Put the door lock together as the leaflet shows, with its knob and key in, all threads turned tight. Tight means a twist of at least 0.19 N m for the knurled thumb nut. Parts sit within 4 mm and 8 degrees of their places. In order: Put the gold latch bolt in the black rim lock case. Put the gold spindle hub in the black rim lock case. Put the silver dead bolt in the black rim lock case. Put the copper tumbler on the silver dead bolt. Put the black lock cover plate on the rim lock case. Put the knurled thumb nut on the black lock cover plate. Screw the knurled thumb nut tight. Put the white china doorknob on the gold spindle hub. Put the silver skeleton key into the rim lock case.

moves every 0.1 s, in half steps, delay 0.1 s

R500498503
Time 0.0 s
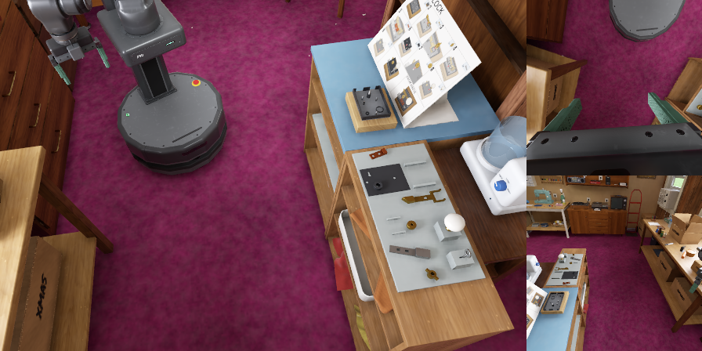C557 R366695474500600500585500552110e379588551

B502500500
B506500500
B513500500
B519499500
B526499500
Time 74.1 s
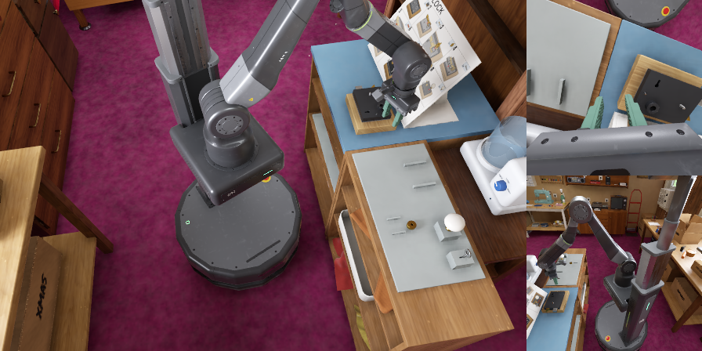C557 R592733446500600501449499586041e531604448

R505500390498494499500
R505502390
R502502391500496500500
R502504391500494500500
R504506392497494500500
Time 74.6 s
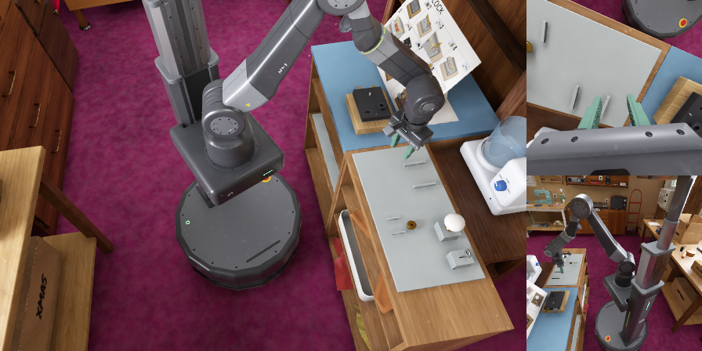C557 R594733416500600501445499584041e534605433

R504510392497496500500
R504512392498496499500
R504516392498496499500
R502520393498494499500
R501526401
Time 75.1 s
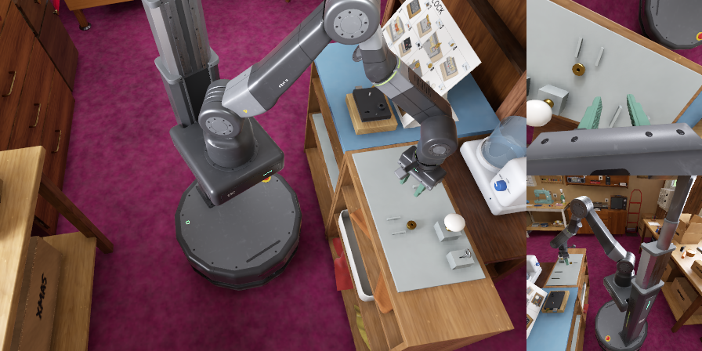C557 R596737387501600500441500581041e538609417

R502532409500496500500
R501536432
R500532460498498499500
R497522485498498499500
R498508496
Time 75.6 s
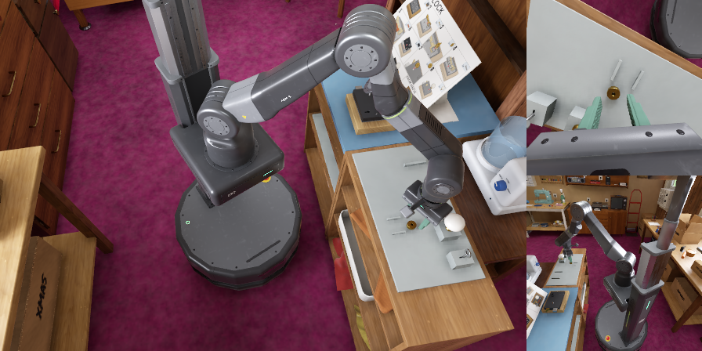C557 R597746369501600501439500579041e544618404

hold
hold
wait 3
R497496503
hold
hold
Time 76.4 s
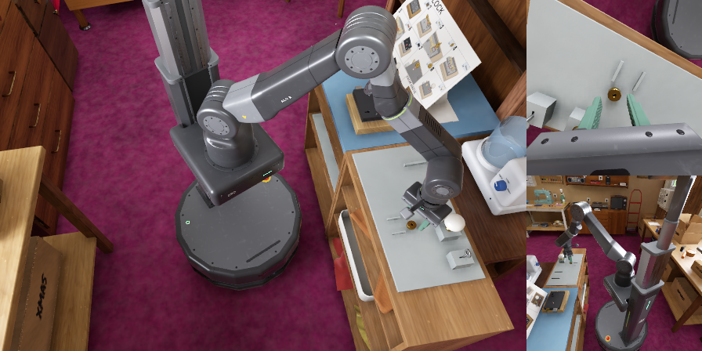C557 R597746369501600500439500579041e544619403

hold
R497504500
R497510500
R497518500499500502500
R497522500
R497526500
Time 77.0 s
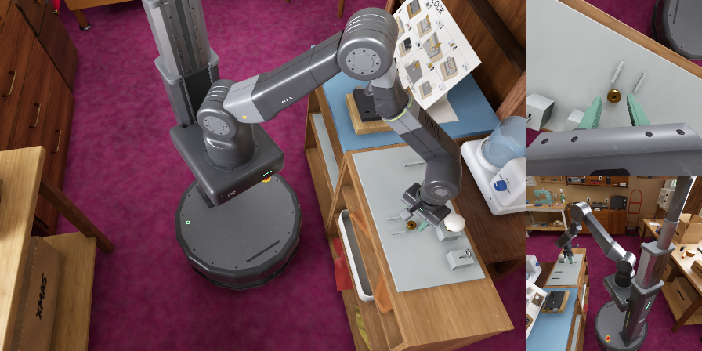C557 R596748369500600500439500579041e546620403

R497524500
R499516502
hold
hold
R497496500500500500460
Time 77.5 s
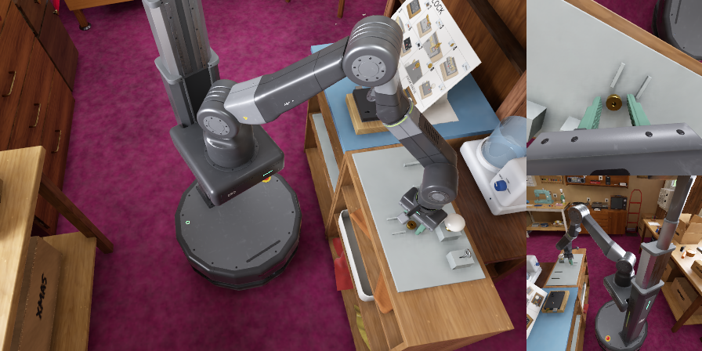C557 R596754369500600500438500579041e548623402

hold
hold
hold
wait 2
R497496500
R497484500
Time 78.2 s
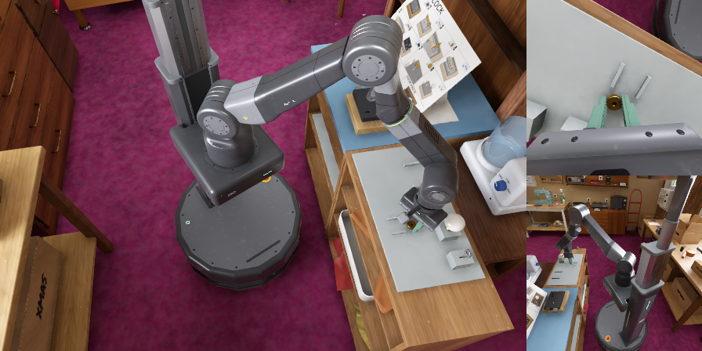C557 R596753369500600500438500579023e548623402

R497470500
R499464502
R499466502
R499478502
hold
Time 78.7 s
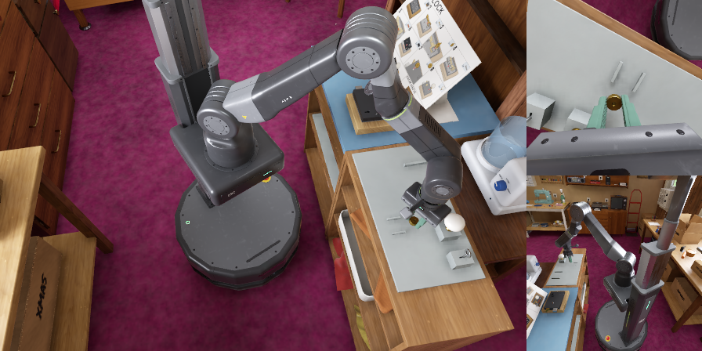C557 R596746369500600500438500579023e545619404

hold
R498498499
hold
R498490506500494500500
R495476515500482500500
R494464537500466500500
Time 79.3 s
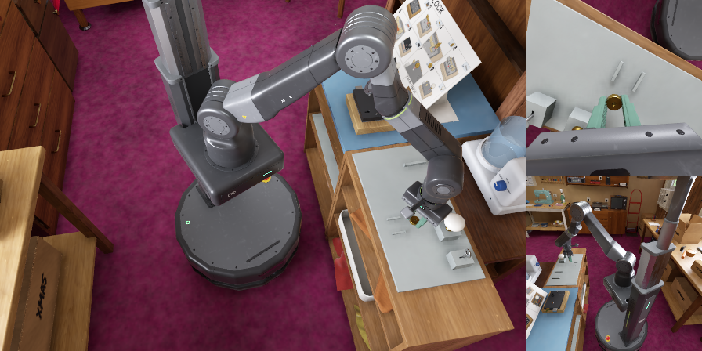C557 R596745369500600500437500578023e544618404

R492458567500450500500
R490462591500440500500
R489470601500434500500
R488476603500432500500
R489480604501434498500
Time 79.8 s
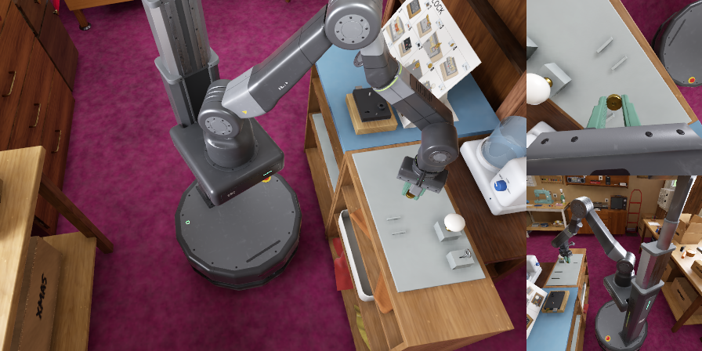C557 R594736388500600499409500541023e538610416

R488484606503434500500
R488488606502434501500
R488490606500434500500
R488490606501434498500
R488492606503432500500
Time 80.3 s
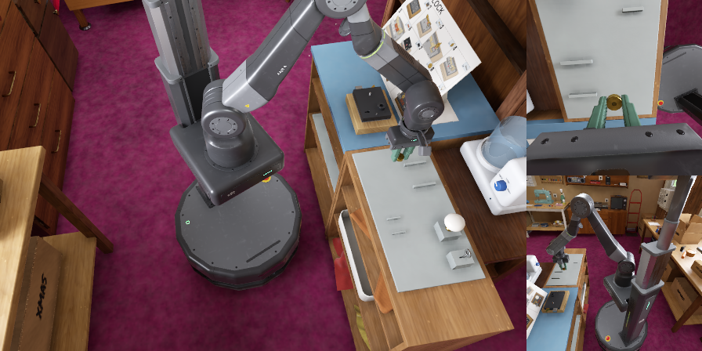C557 R592733416500600499402500479023e533604431

R488494606502432501500
R488498606500434500500
R488498606501434498500
R488498606503434500500
R489500604502434501500
